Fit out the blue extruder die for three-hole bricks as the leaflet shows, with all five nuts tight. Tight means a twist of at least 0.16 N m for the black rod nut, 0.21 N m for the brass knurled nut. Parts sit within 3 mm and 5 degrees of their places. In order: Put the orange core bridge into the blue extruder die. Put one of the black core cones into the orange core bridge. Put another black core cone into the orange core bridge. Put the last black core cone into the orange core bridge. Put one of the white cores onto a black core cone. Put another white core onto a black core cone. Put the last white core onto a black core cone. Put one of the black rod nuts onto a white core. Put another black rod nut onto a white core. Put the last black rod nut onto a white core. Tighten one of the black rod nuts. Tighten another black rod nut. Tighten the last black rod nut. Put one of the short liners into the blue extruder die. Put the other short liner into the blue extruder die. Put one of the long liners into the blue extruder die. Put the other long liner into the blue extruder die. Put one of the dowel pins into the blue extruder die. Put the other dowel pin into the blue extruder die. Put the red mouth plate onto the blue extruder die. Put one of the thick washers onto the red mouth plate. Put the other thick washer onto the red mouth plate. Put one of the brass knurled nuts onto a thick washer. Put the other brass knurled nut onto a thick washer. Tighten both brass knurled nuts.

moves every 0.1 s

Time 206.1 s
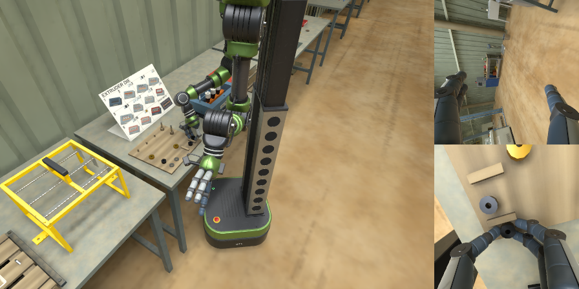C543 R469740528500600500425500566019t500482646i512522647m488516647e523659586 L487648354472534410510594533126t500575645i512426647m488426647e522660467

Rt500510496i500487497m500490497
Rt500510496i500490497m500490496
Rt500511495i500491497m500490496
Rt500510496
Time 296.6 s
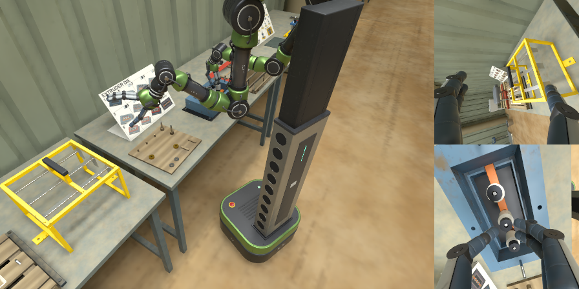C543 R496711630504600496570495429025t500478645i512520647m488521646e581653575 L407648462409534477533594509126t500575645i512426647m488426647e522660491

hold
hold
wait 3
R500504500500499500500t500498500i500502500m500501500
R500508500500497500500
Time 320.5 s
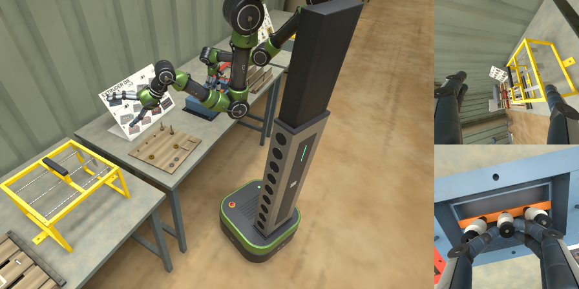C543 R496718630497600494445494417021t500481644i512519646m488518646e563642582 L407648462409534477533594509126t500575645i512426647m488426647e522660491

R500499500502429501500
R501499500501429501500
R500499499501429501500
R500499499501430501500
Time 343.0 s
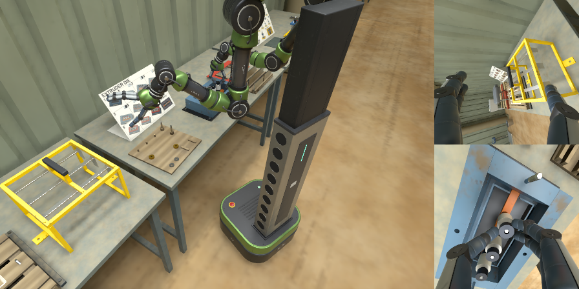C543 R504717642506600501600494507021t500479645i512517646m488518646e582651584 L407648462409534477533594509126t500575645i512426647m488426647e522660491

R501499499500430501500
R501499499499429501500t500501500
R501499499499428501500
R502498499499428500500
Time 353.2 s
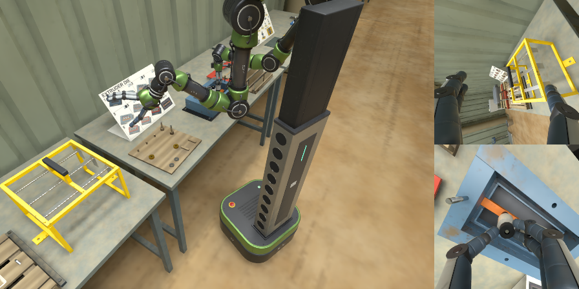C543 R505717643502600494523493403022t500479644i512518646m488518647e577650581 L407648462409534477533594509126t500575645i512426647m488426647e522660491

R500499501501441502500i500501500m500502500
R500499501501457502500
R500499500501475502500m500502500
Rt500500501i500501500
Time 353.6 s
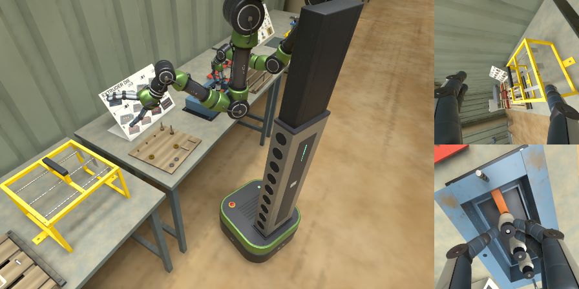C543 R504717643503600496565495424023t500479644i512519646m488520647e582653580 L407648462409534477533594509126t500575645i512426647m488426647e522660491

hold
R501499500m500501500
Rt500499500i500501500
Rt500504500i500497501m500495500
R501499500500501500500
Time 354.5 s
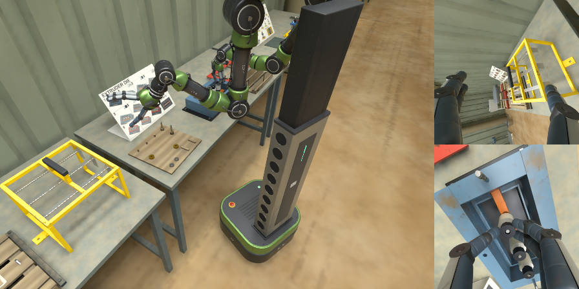C543 R504717643503600496563495422019t500481645i512517647m488517647e583653579 L407648462409534477533594509126t500575645i512426647m488426647e522660491

R502499500500532500500i500494498
R502499500500548500500t500509497
R502499500500560500500
R502499500500567500500
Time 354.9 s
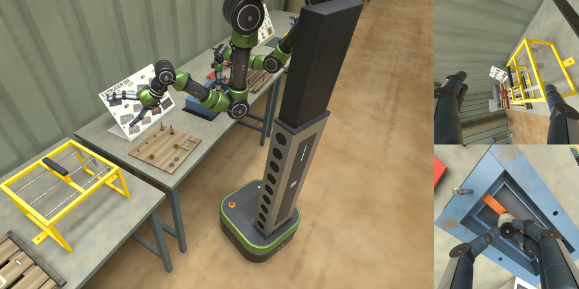C543 R504717643501600494520494402017t500482645i512516646m488516646e579651580 L407648462409534477533594509126t500575645i512426647m488426647e522660491

R502499500501570500500t500510497i500493498
R502499499501571499500t500511496m500492497
R502499499500571499500t500512495i500491497m500491496
R502499499500571499500m500491497
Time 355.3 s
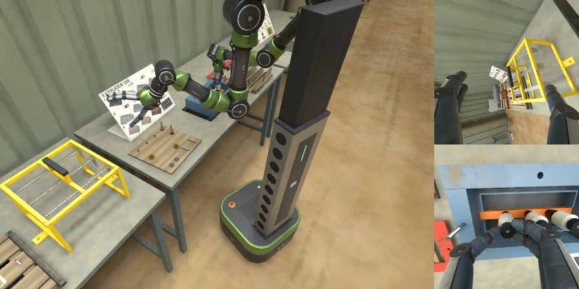C543 R505717643496600495451494413016t500483645i512516646m488516646e569645585 L407648462409534477533594509126t500575645i512426647m488426647e522660491

R502499499500571499500
R502498499500571499500t500511496
R502498499499571499500
R502499499499571500500
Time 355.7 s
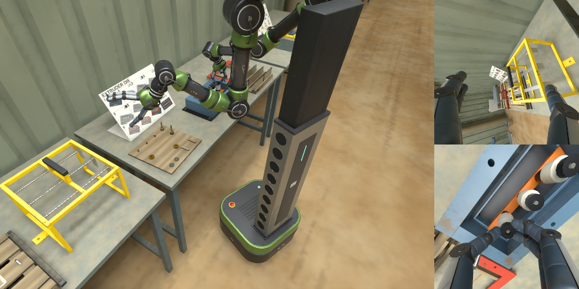C543 R505718643494600500401494486016t500483644i512516646m488516646e559635593 L407648462409534477533594509126t500575645i512426647m488426647e522660491

R502499499499571500500
R502499499499571500500
R502498499498571500500
R502498499498571501500
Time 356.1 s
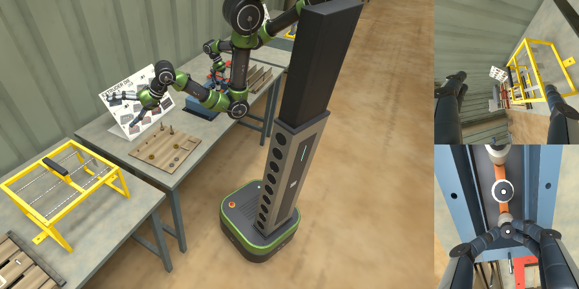C543 R504718642496600505422494563016t500483644i512516646m488516646e556628601 L407649462409534477533594509126t500575645i512426647m488426647e522660491

R502499499498571501500
R501499500499571501500
R501499500499572501500
R501499501499572502500
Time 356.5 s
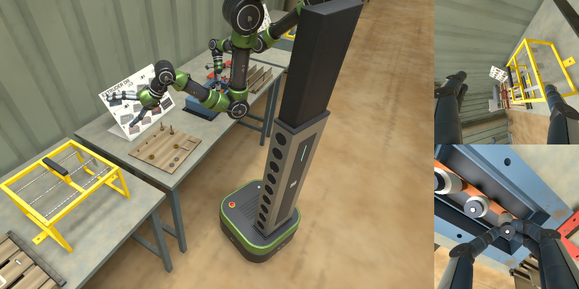C543 R504718642501600507493493600016t500482645i512516646m488515646e564634601 L407648462409534477533594509126t500575645i512426647m488426647e522660491

R501499501499572502500
R501499501500571502500
R501499501500571502500
R501499501500571502500
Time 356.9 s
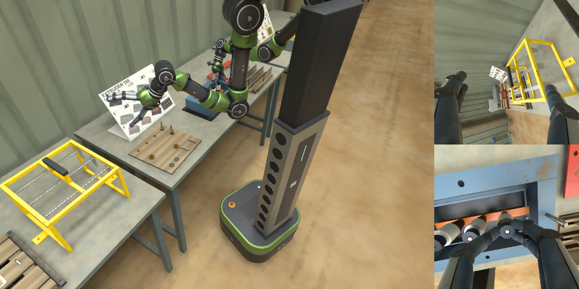C543 R504718642505600505561493579016t500482645i512515646m488515646e575645593 L407649462409534477533594509126t500575645i512426647m488426647e522660491

R501499501500572502500
R501499501500572502500
R501499501501570502500
R501499501501563502500
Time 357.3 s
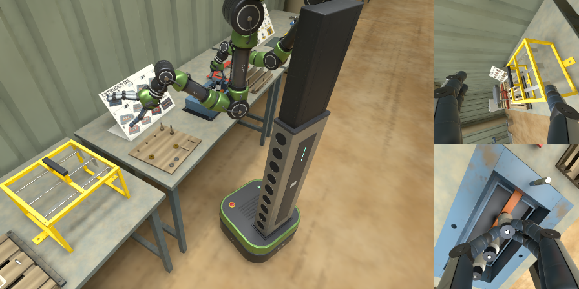C543 R504718642507600499600493499016t500482645i512515646m488515646e582651585 L407648462409534477533594509126t500575645i512426647m488426647e522660491

R501499501502552502500
R501499501502534502500
hold
R501499500501507501500
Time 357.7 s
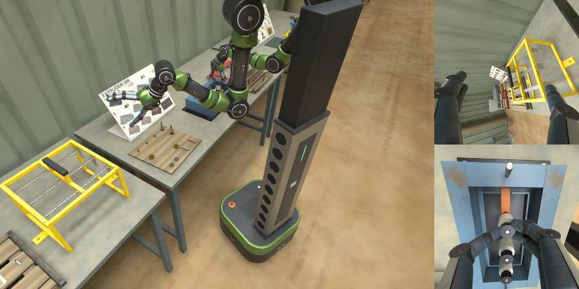C543 R504718643505600498589495454016t500482645i512515646m488515646e584653581 L407648462409534477533594509126t500575645i512426647m488426647e522660491

hold
hold
hold
hold
R501499500500498500500t500506498i500496499m500496499
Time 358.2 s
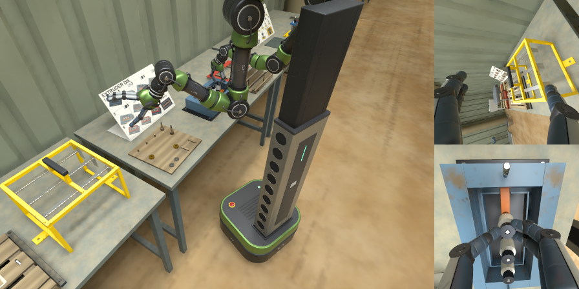C543 R504718643504600498588495452016t500482645i512515646m488515646e584653581 L407648462409534477533594509126t500575645i512426647m488426647e522660491

R501499500500495500500t500499500i500499500m500499500
R501499500500484500500t500498500i500501500m500501500
R502499499500471500500t500497500i500503500m500503500
R502499499500454500500
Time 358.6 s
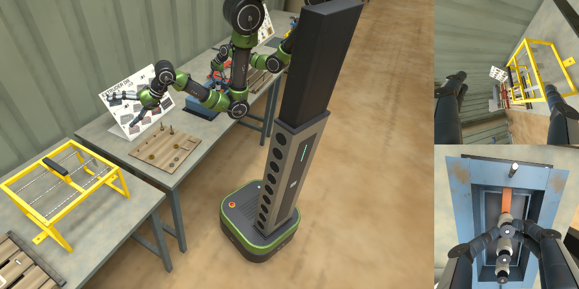C543 R504717643505600499594495466020t500480645i512517646m488517647e583652582 L407648462409534477533594509126t500575645i512426647m488426647e522660491

R501500499500441500500
R501499499499433500500
R501499499499430501500
R501498499499429501500
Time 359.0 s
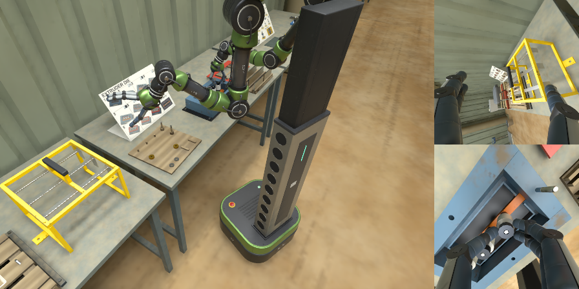C543 R505718642506600502596493527023t500478645i512519646m488519647e580649588 L407648462409534477533594509126t500575645i512426647m488426647e522660491

R501498499499428501500
R501498499499428501500
R502498499499428500500
R502499499499429500500
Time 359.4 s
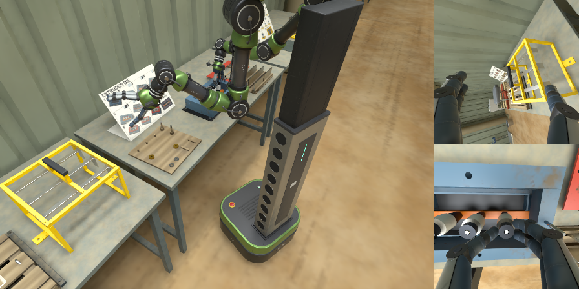C543 R505718643501600506535494593023t500478645i512519646m488519647e571641597 L407648462409534477533594509126t500575645i512426647m488426647e522660491

R502498499499429499500
R503498499499429499500
R503498499500429499500
R503498499500429499500
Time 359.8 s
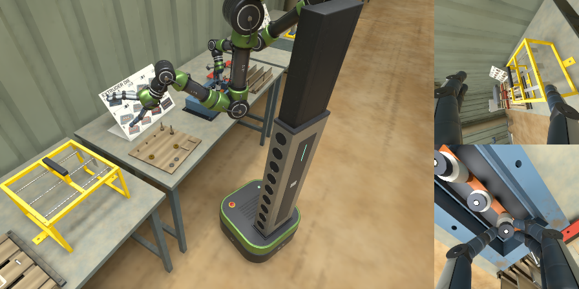C543 R505718643497600505455494589023t500478645i512519646m488519647e560630602 L407648462409534477533594509126t500575645i512426647m488426647e522660491

R502498499500428499500
R502498500500428499500
R502499500500428499500
R502499500501429499500t500501500i500501500m500502500
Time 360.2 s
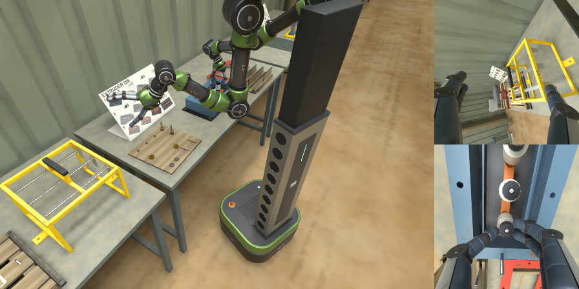C543 R505718643494600501404494527023t500479645i512519646m488519647e556629599 L407648462409534477533594509126t500575645i512426647m488426647e522660491

R502499501501429500500
R502499501501429500500t500500501i500502500
R502499501501428500500i500501500
R501499500502428500500
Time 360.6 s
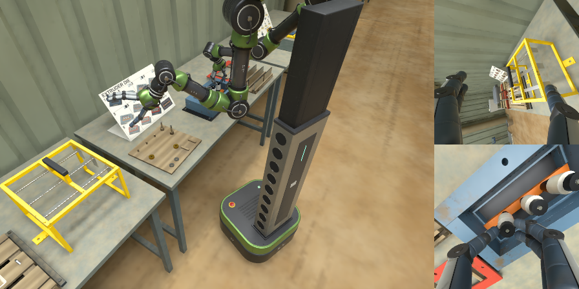C543 R505718643495600496415493447024t500479646i512520647m488521647e563639590 L407648462409534477533594509126t500575645i512426647m488426647e522660491

R501499500502428500500
R501499501502429501500
R501499500501429501500t500499500
R501500500501429501500
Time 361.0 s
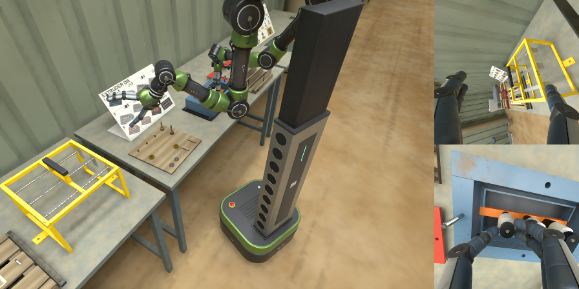C543 R505718643500600493482493402025t500479646i512520647m488521647e573648582 L407648462409534477533594509126t500575645i512426647m488426647e522660491

R500499500501430501500
R500499501501437502500
R500499501501447502500
R500499501501465502500
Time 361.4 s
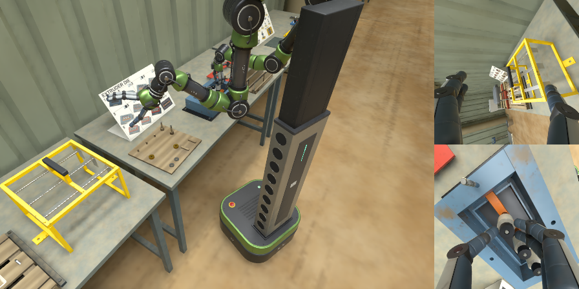C543 R505718643504600495554494416026t500478646i512520647m488521647e581652580 L407648462409534477533594509126t500575645i512426647m488426647e522660491

hold
hold
hold
hold
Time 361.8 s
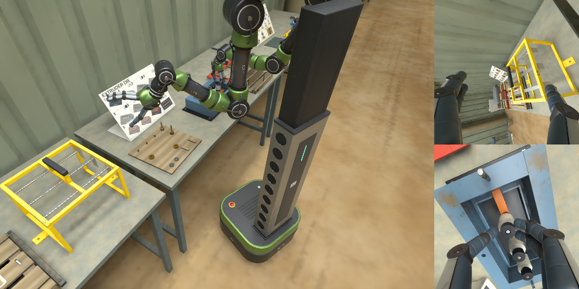C543 R504717643504600496566495425026t500478646i512520647m488521647e582653580 L407648462409534477533594509126t500575645i512426647m488426647e522660491

hold
R502499500500502500500t500506500i500495500m500495500
R502499500500503500500
R501499500500504500500t500506500i500495500m500495500
R501499499500506500500t500502499i500499500m500498499
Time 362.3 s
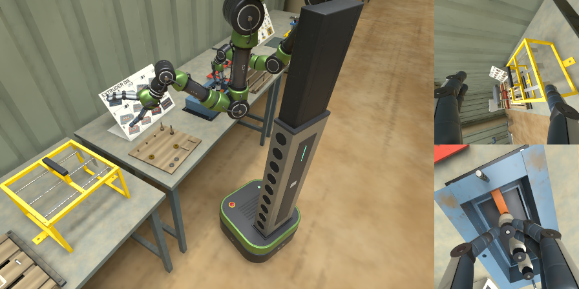C543 R504717643503600496564495423018t500482646i512516647m488518647e582653580 L407648462409534477533594509126t500575645i512426647m488426647e522660491

R501500500500518500500t500506498i500497499m500495498
R502500500500532500500t500510495i500493497m500491496
R502500500500548500500t500514494i500491496m500489496
R503499499500560500500t500512495
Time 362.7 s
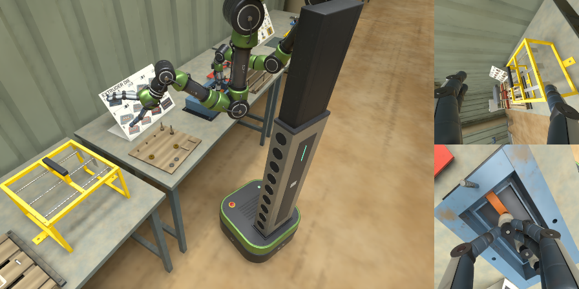C543 R504718643502600494538494408015t500484645i512515646m488517646e580652580 L407648462409534477533594509126t500575645i512426647m488426647e522660491

R502499500501567500500
R502499500501570500500
R502499499501571500500
R502498499501571499500
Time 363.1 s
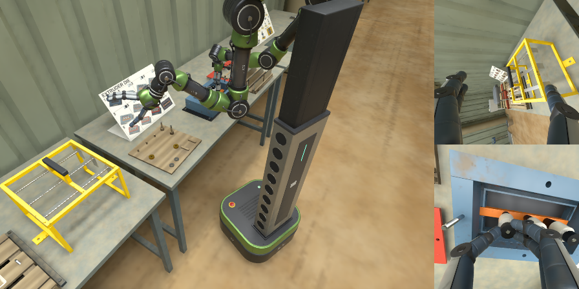C543 R505718643497600495461494408015t500484645i512515646m488516646e571647583 L407648462409534477533594509126t500575645i512426647m488426647e522660491

R502498499500571499500
R502498499500571499500
R502499499499571499500
R502498499499571499500
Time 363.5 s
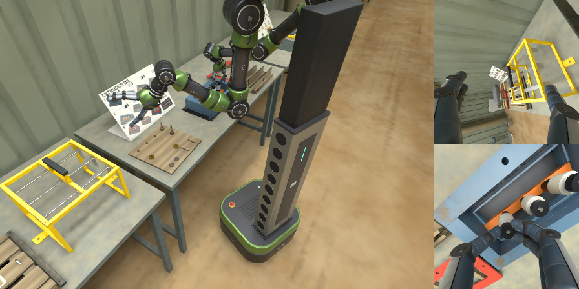C543 R505718643494600499406494466015t500484645i512515646m488516646e561638591 L407648462409534477533594509126t500575645i512426647m488426647e522660491

R502498499499571500500
R502498499499571500500
R502498499499571500500
R502498499498571500500
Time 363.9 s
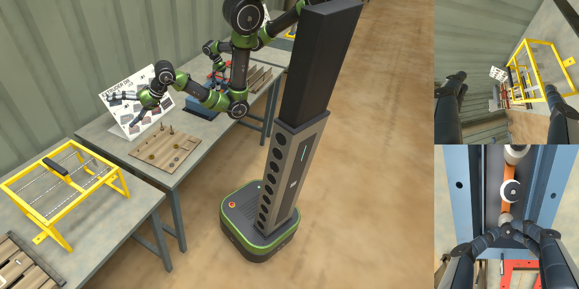C543 R505718642495600503407494536015t500484645i512515646m488516646e556629600 L407649462409534477533594509126t500575645i512426647m488426647e522660491

R501498499498571501500
R501499500499571501500
R501499500499571501500
R501499501499572501500
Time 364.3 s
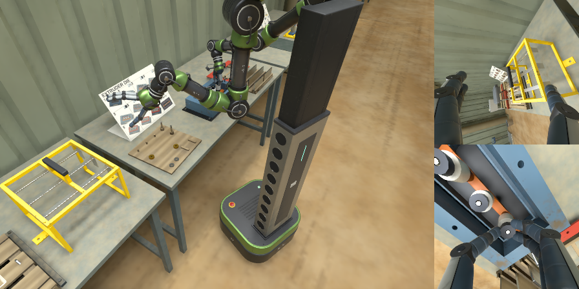C543 R505718642499600507473494596015t500483645i512515645m488516646e562632602 L407649462409534477533594509126t500575645i512426647m488426647e522660491

R501499501499572502500
R501499501499572502500
R501499501499571502500
R501499501500571502500
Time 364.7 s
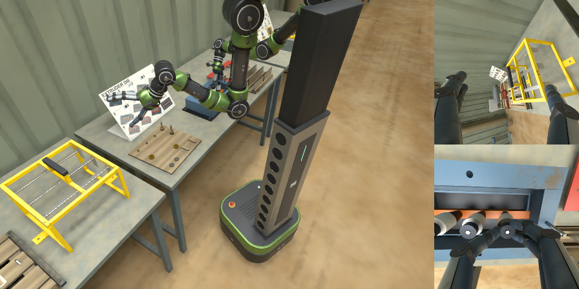C543 R504718642504600505552493585015t500483645i512514645m488515646e572642596 L407649462409534477533594509126t500575645i512426647m488426647e522660491

R501499501500572502500
R501499501500572502500
R502499501501572502500
R502499502501570502500
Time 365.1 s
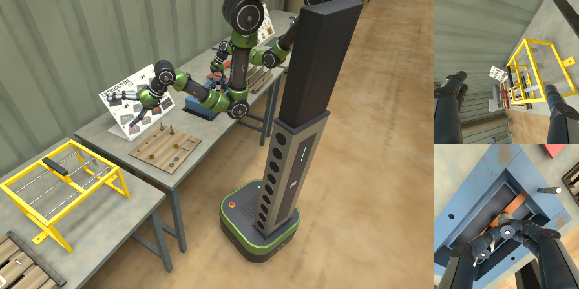C543 R504718642507600500598493519015t500483645i512514645m488515646e580650587 L407648462409534477533594509126t500575645i512426647m488426647e522660491

R501499502501563502500
R500499502501552502500
R500499501502534502500
hold
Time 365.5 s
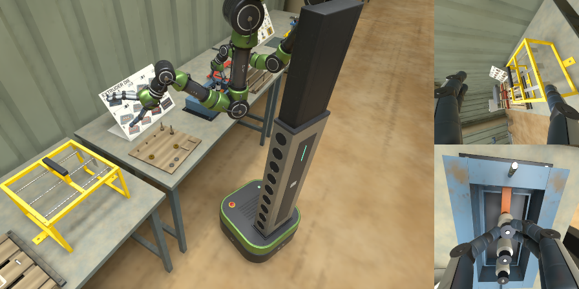C543 R504718643505600497590494457015t500483645i512514645m488516646e583652581 L407648462409534477533594509126t500575645i512426647m488426647e522660491

hold
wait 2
R501498500500500500500
hold
hold
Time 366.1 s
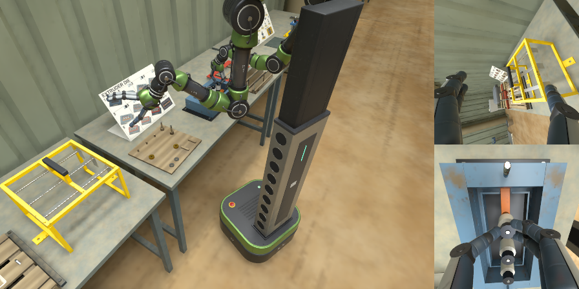C543 R504718643504600498588495452015t500483645i512514645m488516646e584653581 L407648462409534477533594509126t500575645i512426647m488426647e522660491

R502499500500499500500t500506498i500496499m500496499
R502499500500495500500t500499500i500499500m500499500
R502499500500484500500t500498500i500501500m500501500
R502499499500470500500t500497500i500503500m500503500
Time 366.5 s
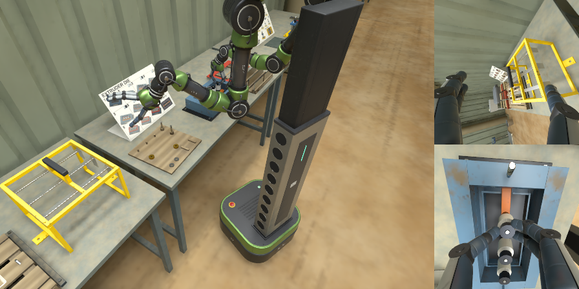C543 R504718643505600498592495462018t500481645i512516646m488517646e584653581 L407648462409534477533594509126t500575645i512426647m488426647e522660491

R502499499500453500500
R501500499500440500500
R501499498499431500500
R501499499499428501500
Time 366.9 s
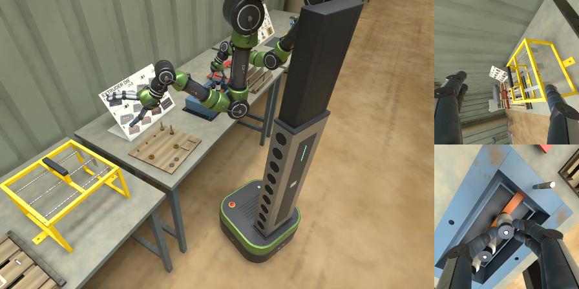C543 R505718642506600502596493529023t500478645i512518646m488519646e581650586 L407648462409534477533594509126t500575645i512426647m488426647e522660491

R501498499499427501500
R501498499499427501500t500502500
R501498499499426501500t500502500
R502498499499426500500t500502499
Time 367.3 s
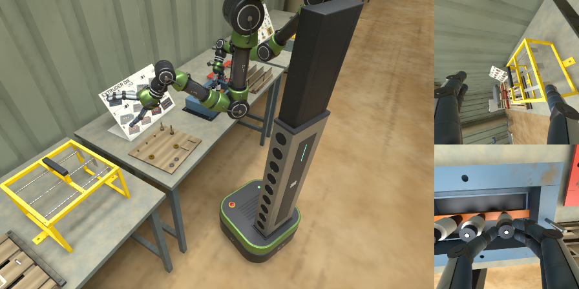C543 R504718642502600506541494591022t500479645i512518646m488519646e573643595 L407648462409534477533594509126t500575645i512426647m488426647e522660491

R502498499499427500500
R503498499499427499500
R503498499499427499500t500502499
R503498499500427499500
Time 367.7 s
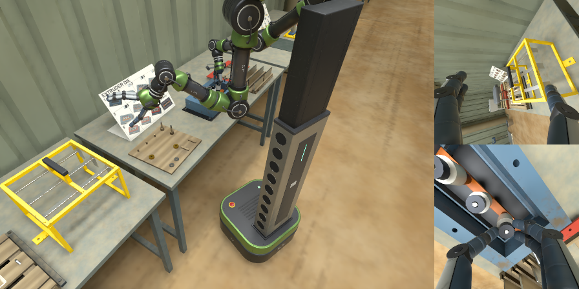C543 R505718643497600505459494591022t500479644i512518646m488519646e562632602 L407648462409534477533594509126t500575645i512426647m488426647e522660491

R503498499500427499500
R503498500500427499500
R502498500500427499500t500502500
R503499500501426499500
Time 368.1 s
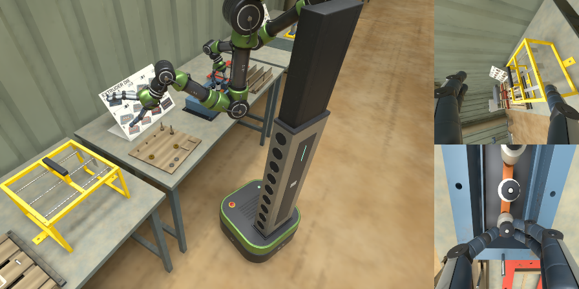C543 R505718643494600501404494529021t500480644i512518646m488519646e556629600 L407648462409534477533594509126t500575645i512426647m488426647e522660491

R502499500501426499500t500501500
R502499501501427499500
R502499501501427500500
R502499501501427500500t500500501
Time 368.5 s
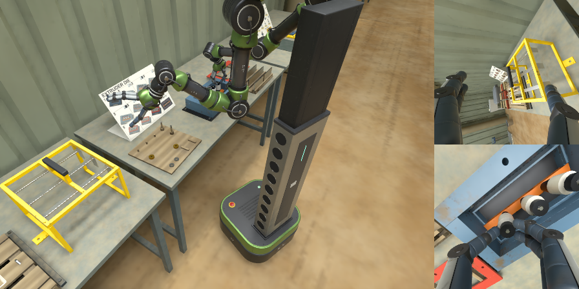C543 R505718643495600496415493447021t500481644i512518646m488519646e562638591 L407648462409534477533594509126t500575645i512426647m488426647e522660491

R501499500502426500500
R501499500502428500500t500499500
R501499500502435500500
R501499501501446501500i500501500m500501500
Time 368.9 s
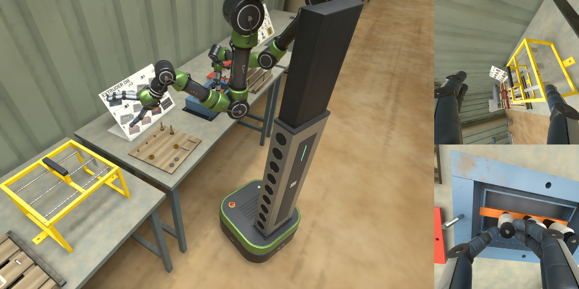C543 R505718643499600494472494404022t500480645i512518646m488519646e572647583 L407648462409534477533594509126t500575645i512426647m488426647e522660491

R501499501501465501500t500499500
R501499501501482501500
Ri500501500m500501500
hold
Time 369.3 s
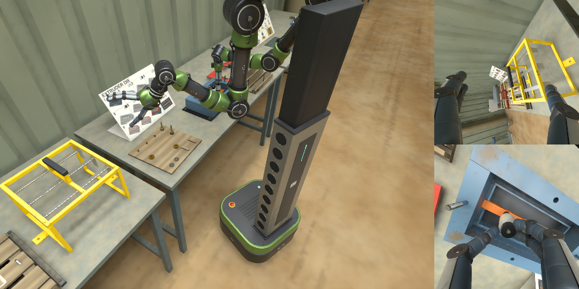C543 R505718643500600495503495400024t500479645i512520646m488520646e576650581 L407648462409534477533594509126t500575645i512426647m488426647e522660491

Ri500501500
hold
R502500499500501500500t500503500i500496500m500495500
R502500499500502500500
R502500499500503500500t500503500
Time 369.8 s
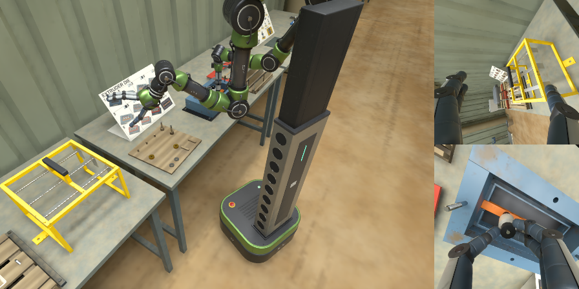C543 R505718643500600495501495400020t500481645i512518646m488518647e577650581 L407648462409534477533594509126t500575645i512426647m488426647e522660491

R501499500500504500500t500501501i500501501m500501500
R501499500500507500500t500508497i500494498m500493497
R501500500500510500500t500517492i500486495m500485494
R502500500500516500500t500524487i500480491m500479491
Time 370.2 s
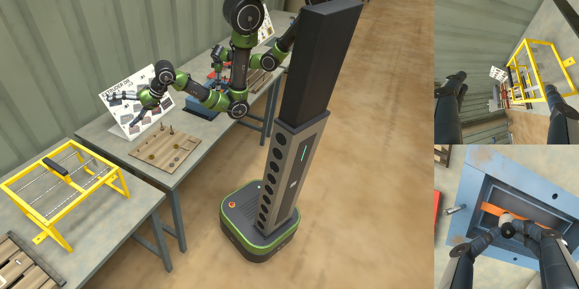C543 R505718643500600495493495400016t500484644i512516646m488516646e575649581 L407648462409534477533594509126t500575645i512426647m488426647e522660491

R502499500500523500500t500522489
R502498499500532500500m500480492
R502498499500542500500t500521490i500482493
R502498499500548500500
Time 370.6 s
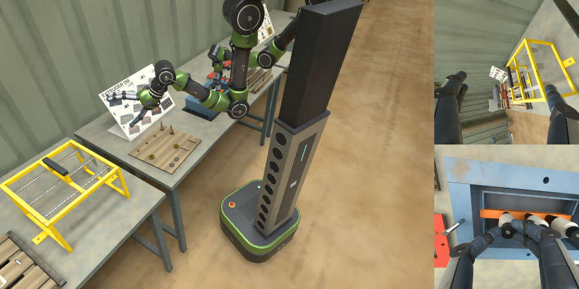C543 R505718643497600495455494411014t500484644i512515645m488516646e571647583 L407648462409534477533594509126t500575645i512426647m488426647e522660491

R502498499500552500500
R502498499500549500500
R502498499500544500500
R502498500500536499500
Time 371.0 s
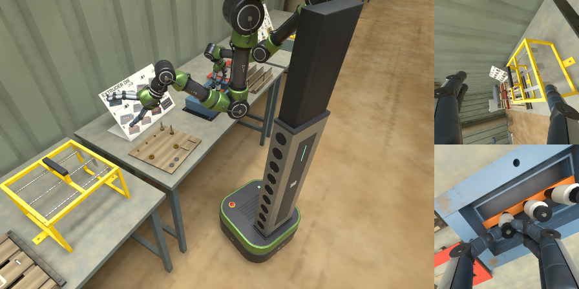C543 R505718643495600497418494443014t500484644i512515646m488516646e564641588 L407648462409534477533594509126t500575645i512426647m488426647e522660491

R501498500500528499500
R501498500500523500500
R502498500500520500500
R502498500500520500500
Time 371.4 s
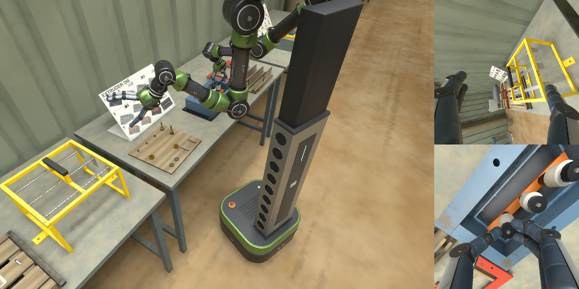C543 R505718643495600499404495473014t500484643i512515646m488516646e560637592 L407649462409534477533594509126t500575645i512426647m488426647e522660491

R501498500500519500500
R501498500500519500500
R501498500500519500500
R502498500499519500500
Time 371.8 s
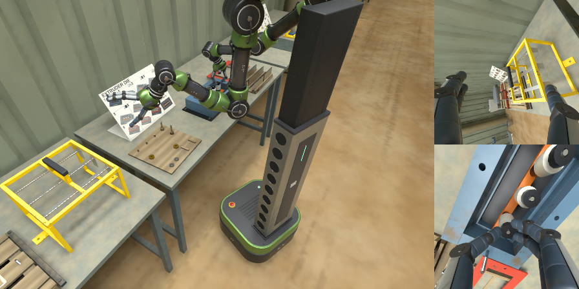C543 R505718642495600500400495495014t500484644i512515646m488516646e558634594 L407648462409534477533594509126t500575645i512426647m488426647e522660491

R502498500499519501500
R502498500500519501500
R501498500500520500500
R501498500500520500500
